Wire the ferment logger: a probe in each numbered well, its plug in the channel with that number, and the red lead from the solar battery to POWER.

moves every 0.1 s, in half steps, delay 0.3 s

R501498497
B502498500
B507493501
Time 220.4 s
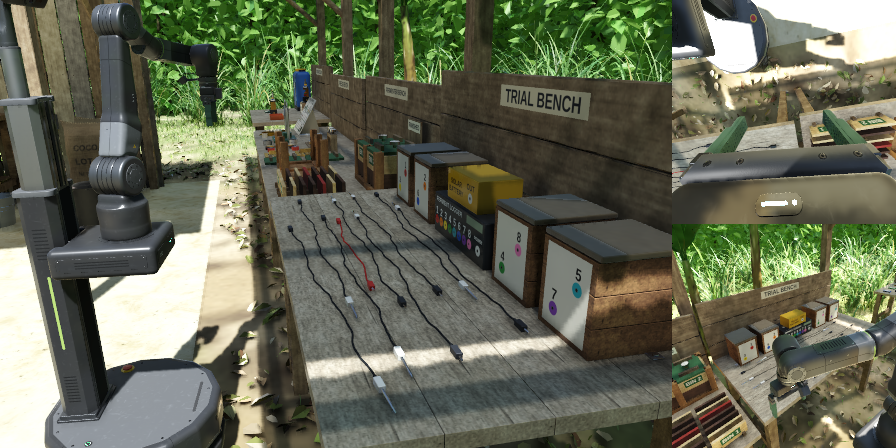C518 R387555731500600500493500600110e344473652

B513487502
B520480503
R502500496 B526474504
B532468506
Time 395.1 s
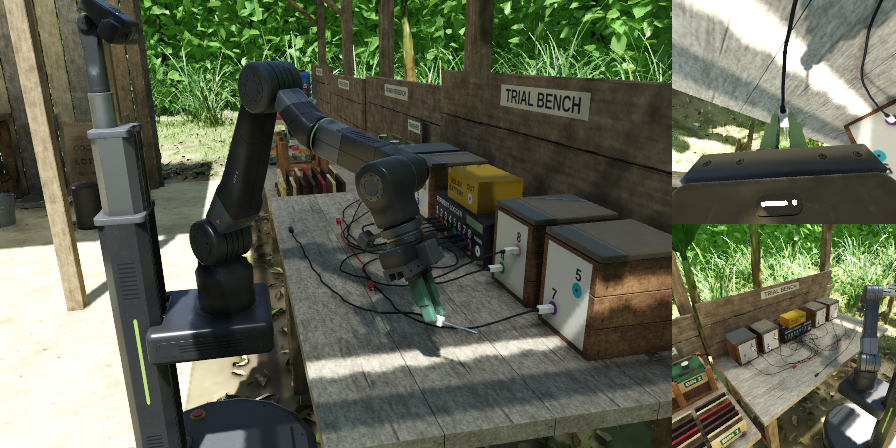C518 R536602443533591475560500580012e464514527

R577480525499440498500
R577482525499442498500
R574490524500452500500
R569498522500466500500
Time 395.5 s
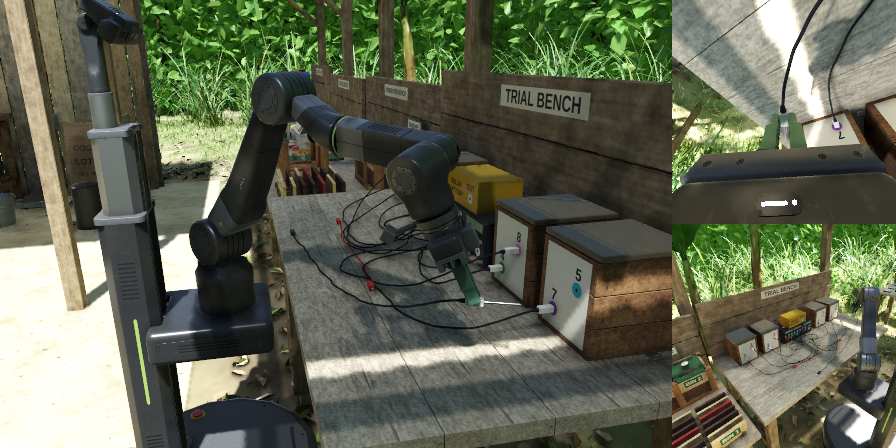C518 R554598448541591493517500599012e471519523

R557508515501480497500
R547514510
R539514507
R535510508
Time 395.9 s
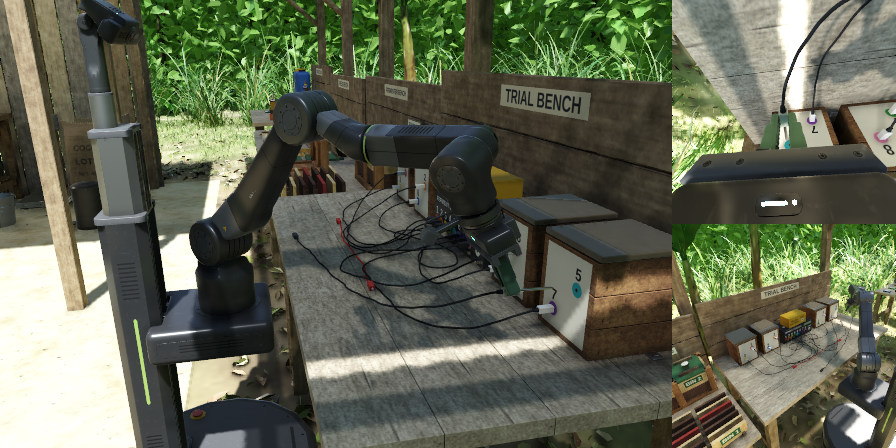C518 R570597453541591506485500599012e482529518

R525504506
R517502506
R514496504
R511498503
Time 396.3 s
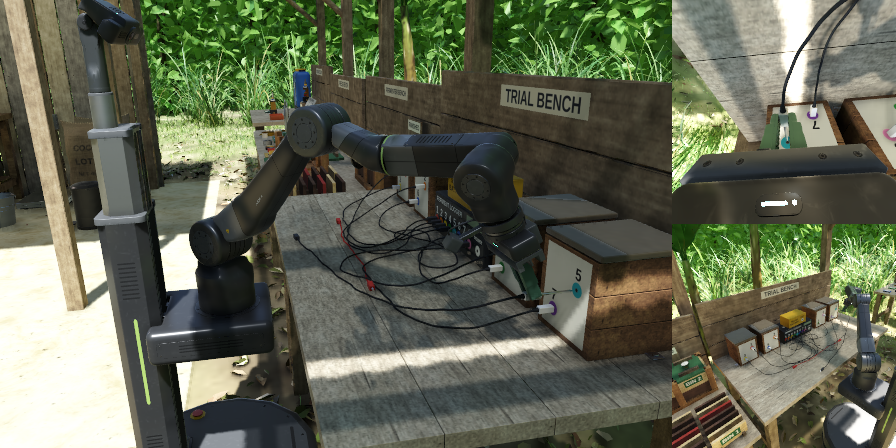C518 R578600454542591507484499599012e488535516

hold
R500498500
hold
hold
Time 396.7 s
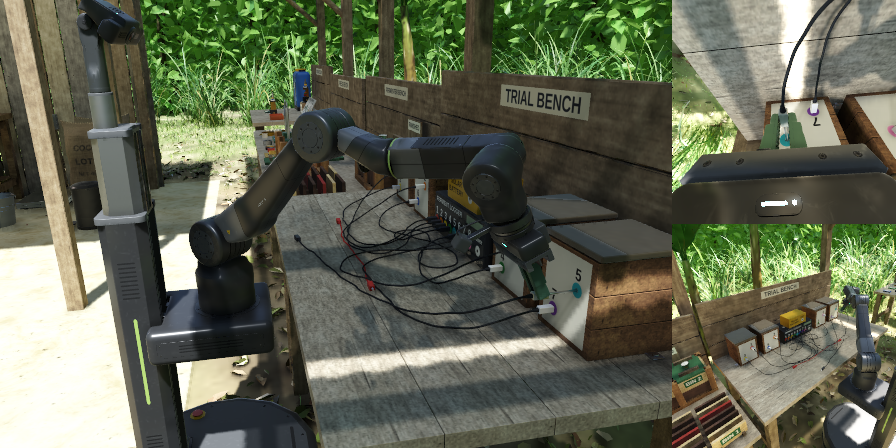C518 R582600455542590508483499599012e491538516

hold
R519498505
R540498509
R547498510
R544498509499500498500
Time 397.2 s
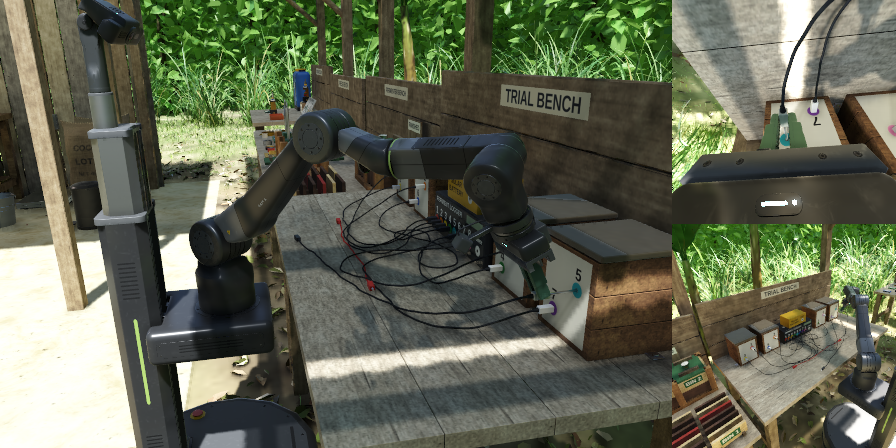C518 R582600455542590508483499599012e491538516

R546500508
R546500508499500494500
R539502507498502492500
R531502505499502491500
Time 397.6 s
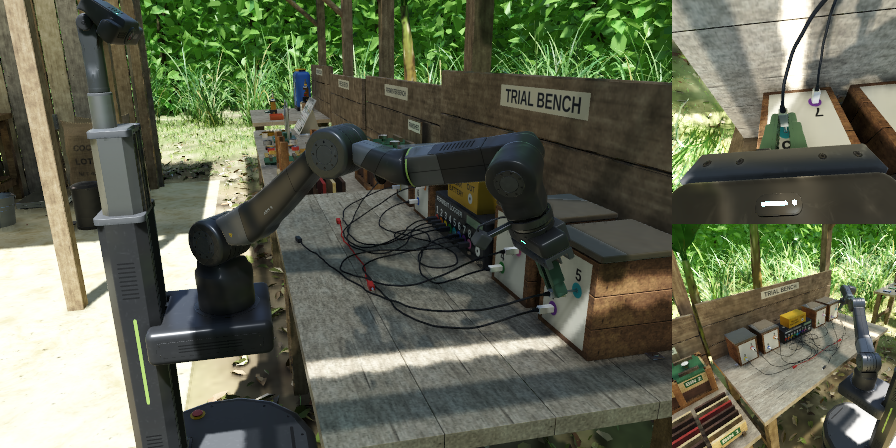C518 R590600456540591508483499599012e497546515

R521502504500500493500
hold
R505500501498500497500
R495498499497500499500
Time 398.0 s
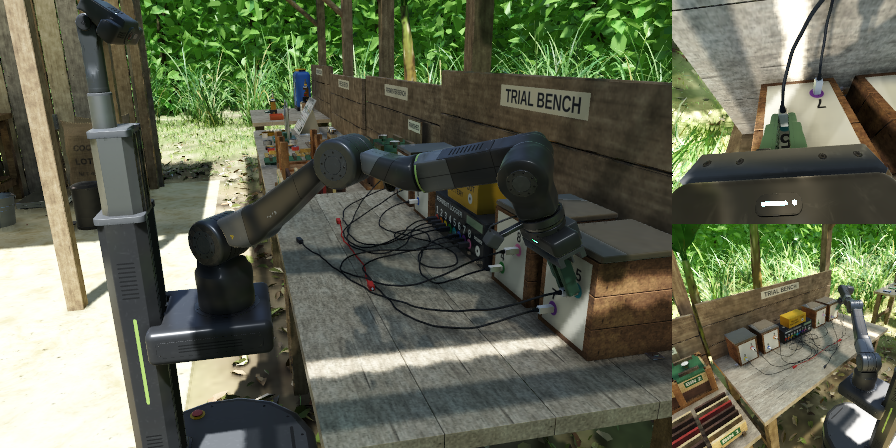C518 R595600457541591508484499599012e501551515

R493498500
R494498501
hold
hold
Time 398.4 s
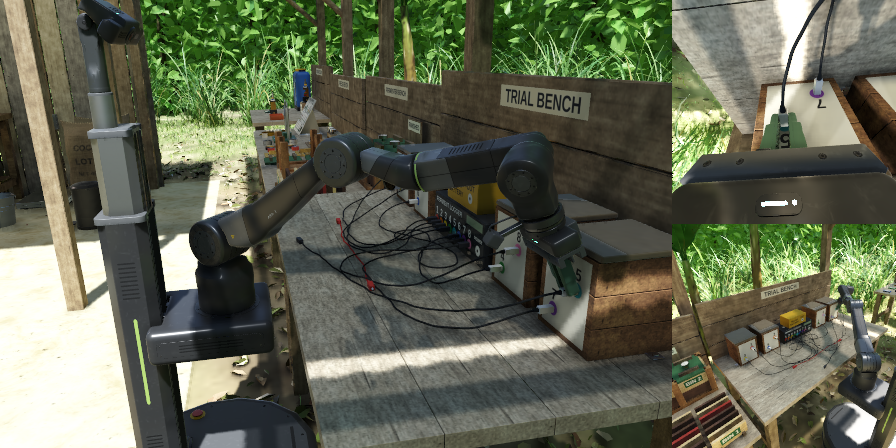C518 R595600457541591507484500599012e501550515

R494498501500500500511
hold
hold
hold
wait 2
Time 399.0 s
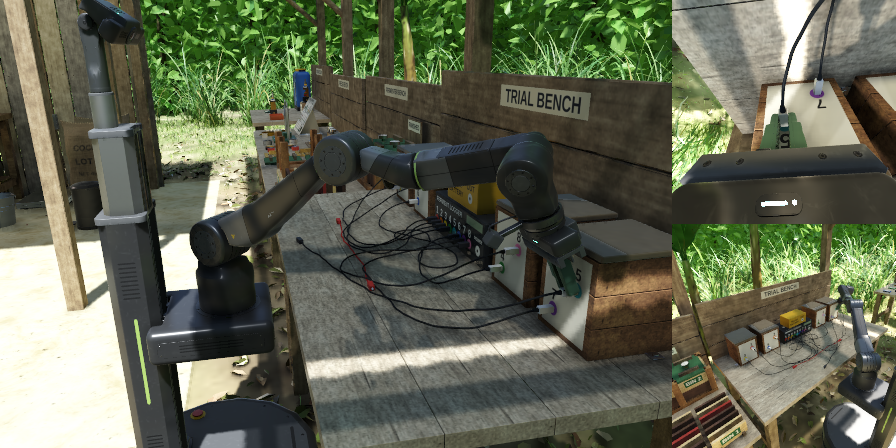C518 R595600457542591507484500599012e500549515

R497494502
R491486501
R478470499
R464452498
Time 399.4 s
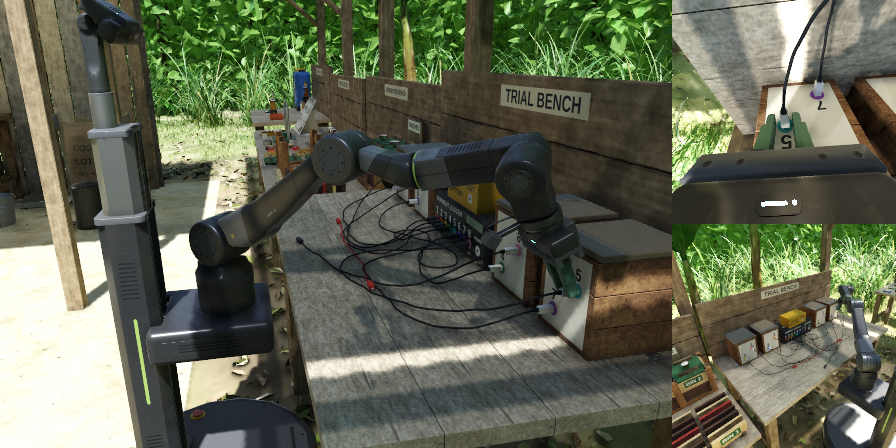C518 R594600457541591507484500599023e500549515

R447444512500496500500
R432452538500488500500
R423468566500480500500
R421492590500474500500
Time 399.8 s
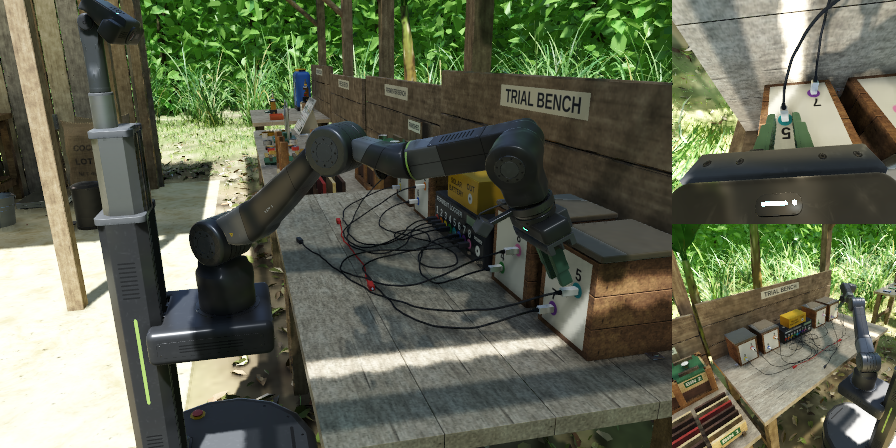C518 R589593456542591507483500599023e497544516

R423508603500470500500
R424512607501468502500
R424512607501468502500
R424512607501470502500
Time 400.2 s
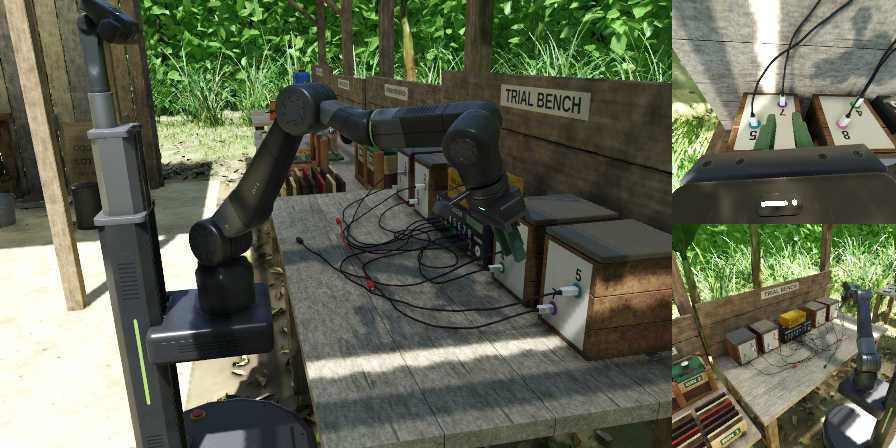C518 R572588472540590513468500595023e482525525

R421512606501470502500
R423512605500470500500
R424512607500468500500
R424512607501468502500
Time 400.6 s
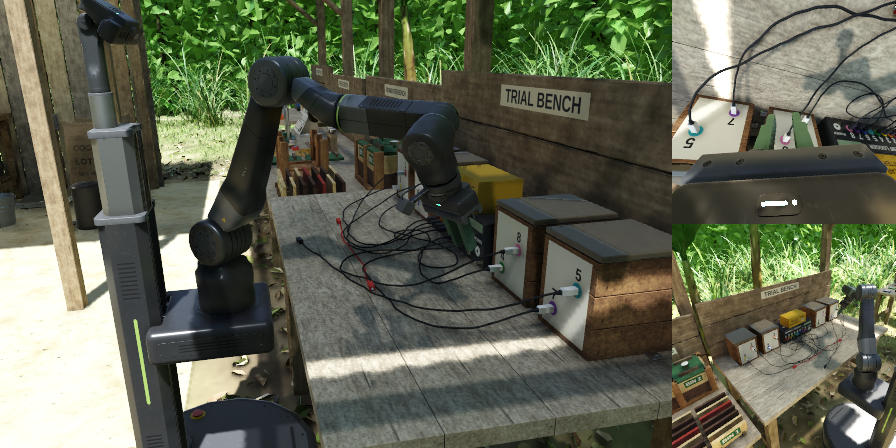C518 R558591492537591522449500586023e468512537

R423514605501470502500
R423512605501470502500
R423512605500468500500
R423512605500468500500
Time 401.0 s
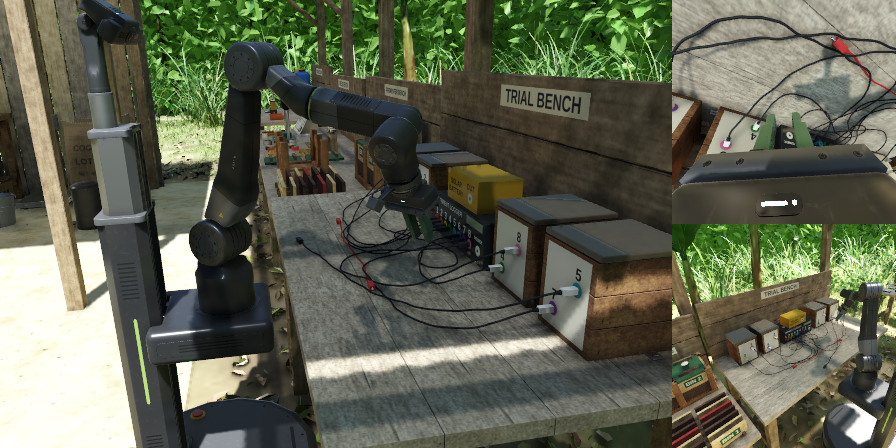C518 R541594515531590529431500572023e454504549

R423512605501470502500
R424512604501470502500
R424512604500468500500
R424512604500468500500
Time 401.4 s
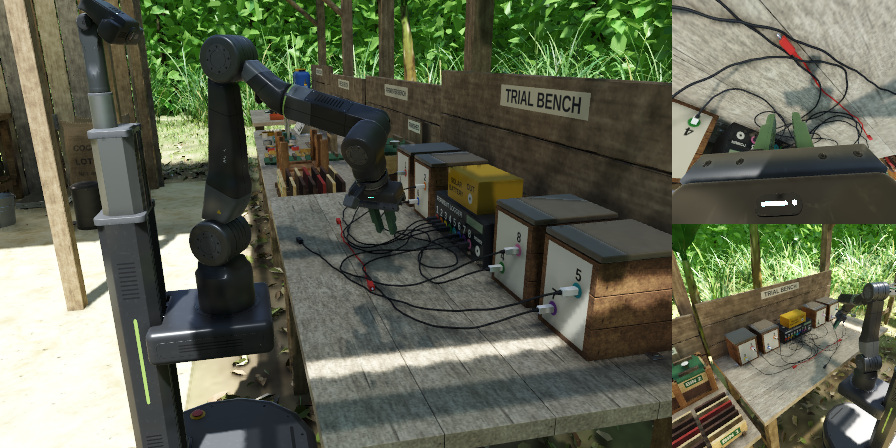C518 R522597540522591536414501552023e439500558

R424512604501470502500
R424514604501470502500
R423512603501470502500
R423512603501470502500
